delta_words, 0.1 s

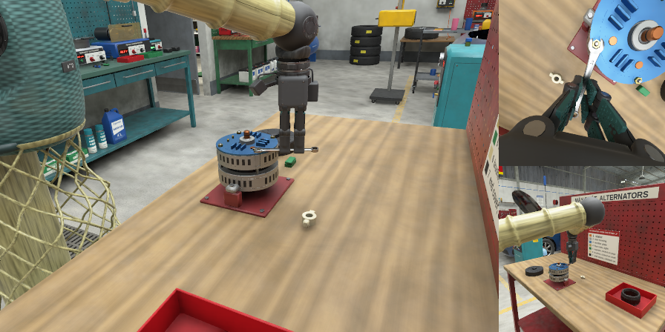R 80 273 689, 0 100 1, 11 -1 99, 10. Camera 424, -2 42 91, 100 4 0

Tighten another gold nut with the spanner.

R left 1 near 10 cw 6 close 10
